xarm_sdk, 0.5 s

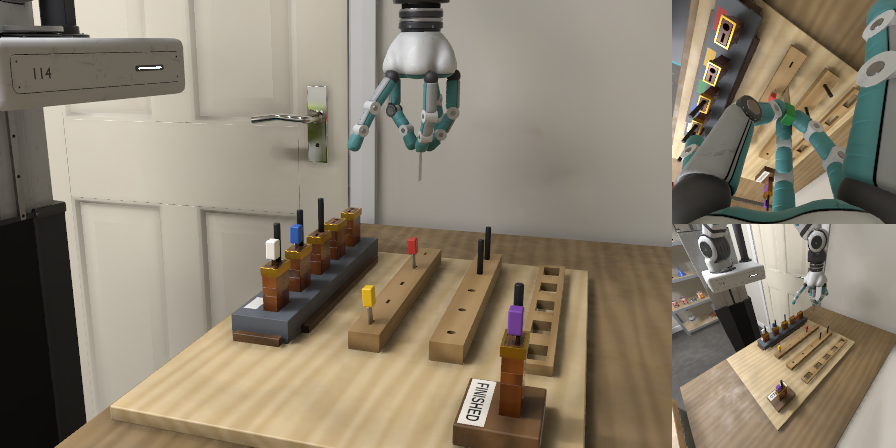R 501 302 207, 0 2 -100, 97 -26 -1, 8, tips 0 -10 147, 100 -32 139, 9 11 147, -6 9 147, -100 -33 139. Base. Camera 853 -639 343, -44 86 -25, 89 46 -1
arm.set_servo_cartesian([501.1, 301.8, 206.6, -179.7, -0.8, 75.0])
arm.set_gripper_position(41)
arm.move_thumb(0.0, -10.2, 146.5)
arm.move_index(100.1, -32.5, 139.5)
arm.move_middle(8.7, 11.4, 147.0)
arm.move_ring(-6.4, 8.8, 146.8)
arm.move_little(-100.4, -32.8, 138.9)
base.move(0.0, 0.0, 0.0)

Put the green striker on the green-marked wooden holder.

arm.set_servo_cartesian([458.4, 226.2, 267.2, -178.7, -1.3, 75.3])
arm.set_gripper_position(0)
arm.move_thumb(0.0, -1.3, 141.5)
arm.move_index(90.2, -29.8, 144.2)
arm.move_middle(3.3, 4.3, 142.5)
arm.move_ring(-1.9, 3.0, 142.8)
arm.move_little(-90.4, -29.4, 144.7)
